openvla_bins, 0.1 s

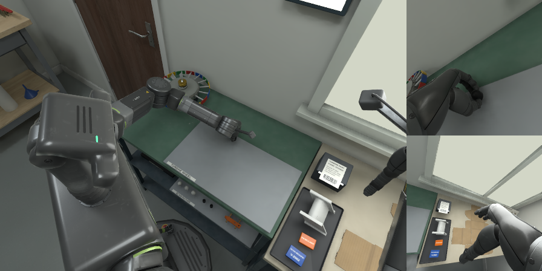R 352 75 439, 1 59 81, 87 -41 28, 96, tips 15 -12 123, 21 106 124, 4 106 125, -13 107 122, -28 104 102. L 148 7 1128, 1 59 81, -39 75 -54, 19, tips 16 -30 124, 23 -65 125, 6 -64 125, -9 -41 58, -21 -41 53. Base. Camera 943, -1 -59 -80

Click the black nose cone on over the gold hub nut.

128 128 128 128 128 128 255 128 128 128 128 128 128 128 128 128 128 128 128 128 128 128 127 122 120 128 128 128 13 128 128 128 128 128 128 128 128 128 128 127 127 128 128 128 128 128 128
